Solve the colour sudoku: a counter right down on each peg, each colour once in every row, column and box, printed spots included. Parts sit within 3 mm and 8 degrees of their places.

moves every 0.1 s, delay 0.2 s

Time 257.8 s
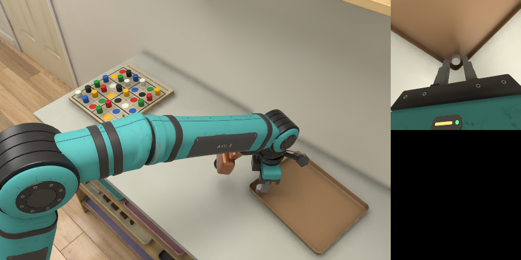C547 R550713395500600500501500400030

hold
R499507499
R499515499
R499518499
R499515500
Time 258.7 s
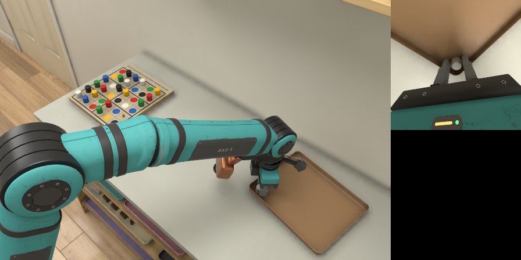C547 R549719395500600500501500400030

hold
hold
hold
hold
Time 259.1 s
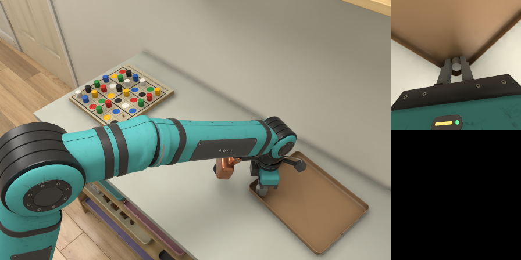C547 R550720395500600500501500400021

hold
R499484500
R496470502
R483460510
R467461520
R453471530
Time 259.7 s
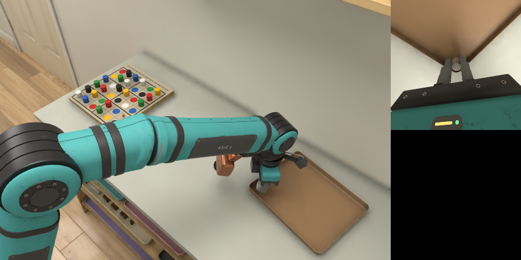C547 R550716395500600500501500400021

R444482537
R439492539
R438496540
R437498540
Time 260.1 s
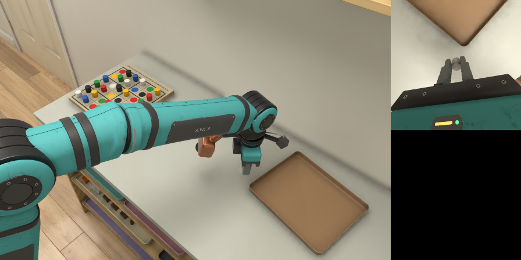C547 R534706405500600500501500400021

R437499540
R437499540
R437499540501499500500
R437499540
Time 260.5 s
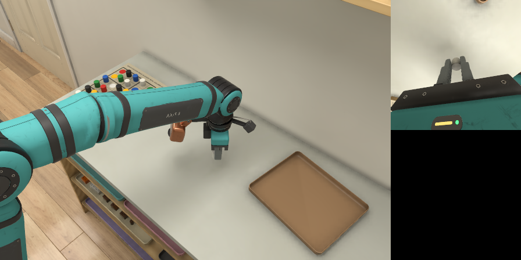C547 R514705418500600499501499400021

R437500540
R438499540
R438499540
R437499540
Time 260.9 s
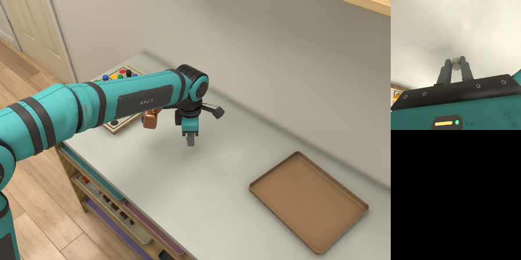C547 R493705431501600500501500400021

R437499540
R437499540
R437499539
R437499539
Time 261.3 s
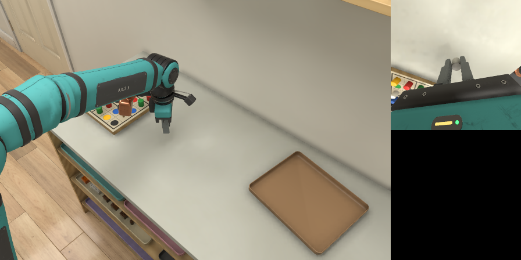C547 R473705445501600500501500400021

R438499539
R440500539
R443502537
R452506531
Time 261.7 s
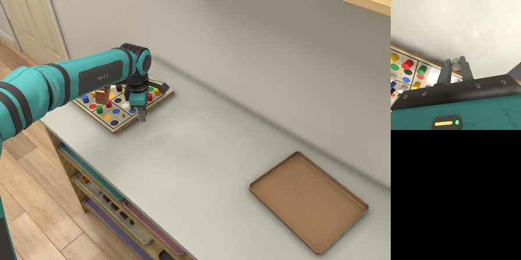C547 R453705458501600500501500400021

R463508523
R478507514
hold
hold
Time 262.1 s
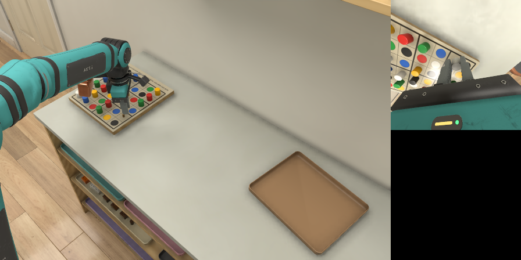C547 R438707468501600500501500400021

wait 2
R499499499
R499501500
R498503500
R498505500
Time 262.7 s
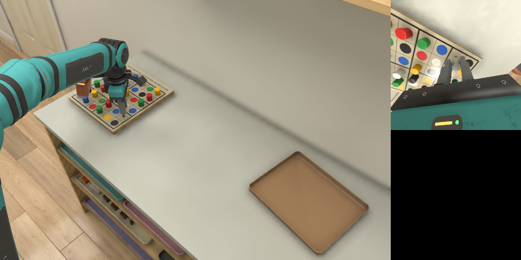C547 R436708469500600500501500400021

R499505499
R500505499
R500506499
R500506499
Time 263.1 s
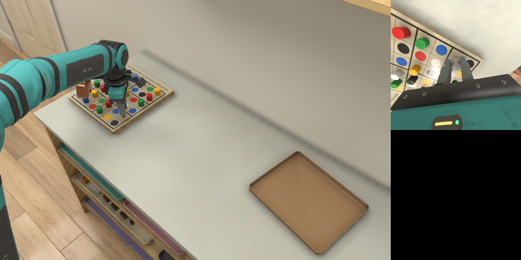C547 R436710469500600500501500400021

R499506499
R499506499
R499506499
R499506499
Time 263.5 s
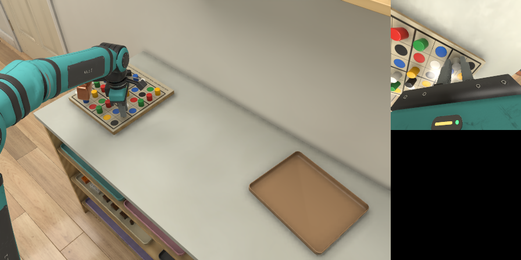C547 R436713469500600500501500400021

R499504499
hold
hold
R500498499
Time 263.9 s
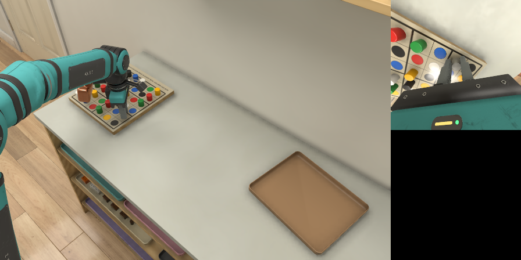C547 R436715469501600500501500400021

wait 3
R499498499500500500510
R499499499500500500509
R499498499
R500489499
R500475499
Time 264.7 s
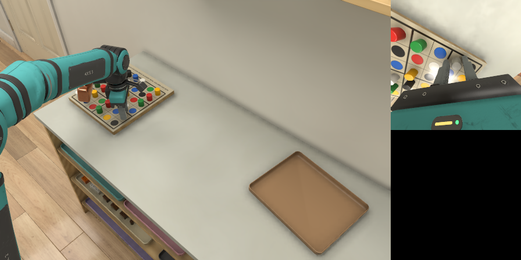C547 R436715469500600500501500400030

R498458494
R496445486
R492442473
R488447459
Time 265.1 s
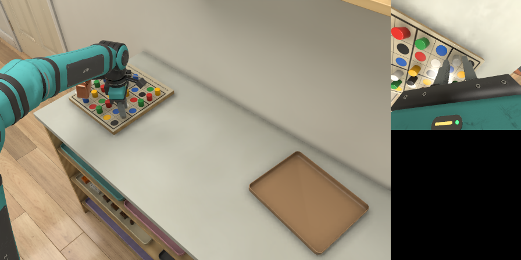C547 R436709469500600500501500400030

R485459447
R483472441
R484483444
R487492453
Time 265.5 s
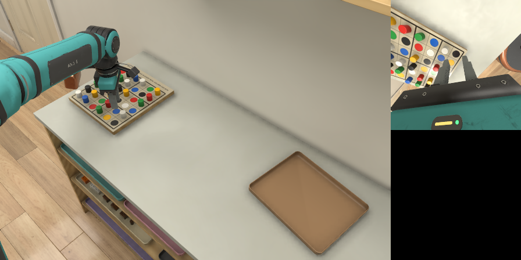C547 R432692458500600500501500400030

R491496468
R495498482
hold
hold
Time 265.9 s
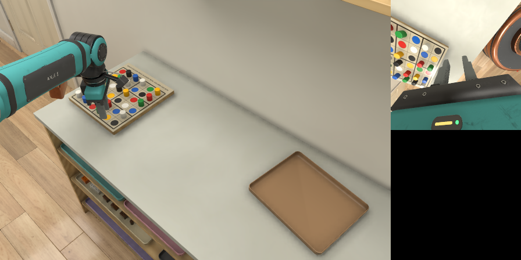C547 R428688442500600500502500400030

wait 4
R500499498
hold
hold
hold
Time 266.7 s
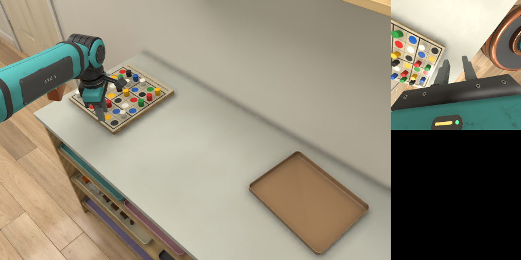C547 R428688440500600500501500400030

hold
hold
hold
hold
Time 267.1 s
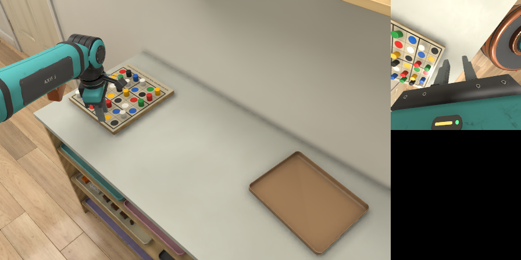C547 R428688440500600500501500400030

hold
hold
hold
hold
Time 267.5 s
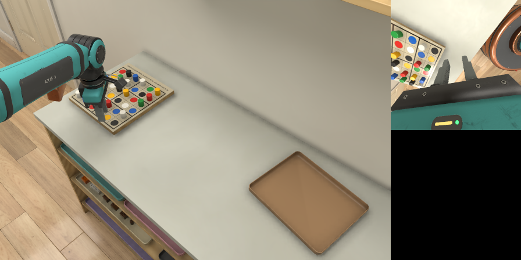C547 R428688440500600500501500400030

done
